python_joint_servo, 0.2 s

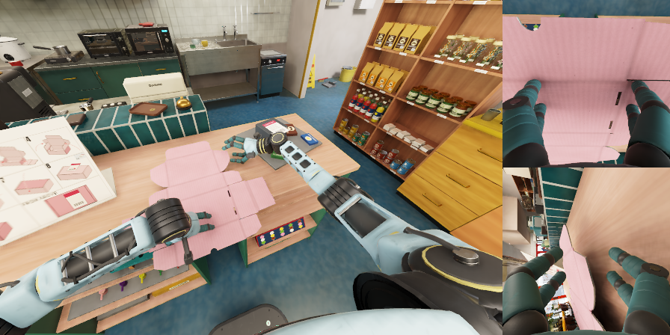R joints 48 23 -33 51 104 -53 98, 693 -132 917, 49 80 -34, -8 -35 -93, 58, tips 19 -37 131, 19 37 131, -19 37 131, -19 -37 131. L joints 53 34 -73 124 39 -99 -9, 416 76 875, 37 2 -93, -5 100 0, 112, tips 18 66 131, 19 -66 131, -19 -66 131, -19 66 131. Torso joints 683. Base. Head -20 45. Camera 131 -28 1386, 66 -24 -71, -34 -94 0
right.servo_j([0.846, 0.407, -0.570, 0.885, 1.813, -0.929, 1.716])
right.gripper.move(0.058)
right.move_thumb(0.019, -0.037, 0.131)
right.move_index(0.019, 0.037, 0.131)
right.move_middle(-0.019, 0.037, 0.131)
right.move_ring(-0.019, -0.037, 0.131)
left.servo_j([0.918, 0.592, -1.274, 2.170, 0.684, -1.735, -0.152])
left.gripper.move(0.112)
left.move_thumb(0.018, 0.066, 0.131)
left.move_index(0.019, -0.066, 0.131)
left.move_middle(-0.019, -0.066, 0.131)
left.move_ring(-0.019, 0.066, 0.131)
torso.move(0.683)
base.move(0.000, 0.000, 0.000)
head.move(-0.343, 0.786)

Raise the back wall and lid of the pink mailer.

right.servo_j([0.830, 0.374, -0.594, 0.929, 1.777, -0.870, 1.758])
left.servo_j([0.918, 0.591, -1.275, 2.168, 0.681, -1.735, -0.152])
left.move_thumb(0.019, 0.065, 0.132)
